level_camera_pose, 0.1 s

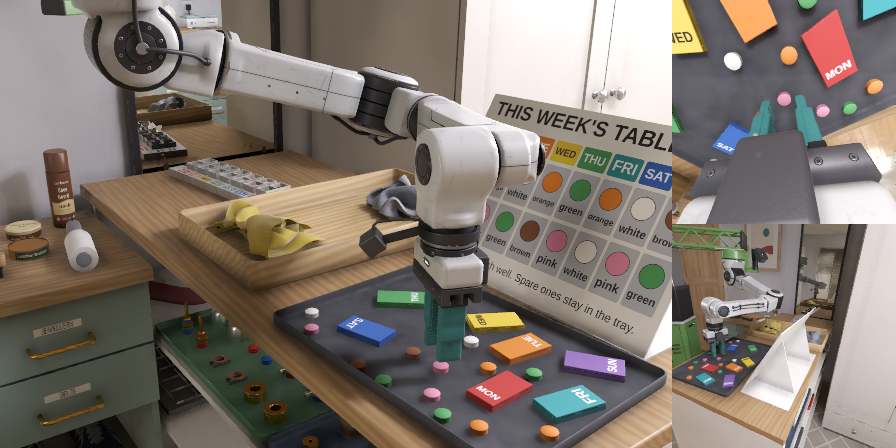R 128 421 741, 0 100 0, 23 0 -97, 30. Base. Camera 464, 0 34 94, 100 0 0
R532605435500600500523500403030 B500500500

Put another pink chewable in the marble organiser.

R532609435500600500523500403025
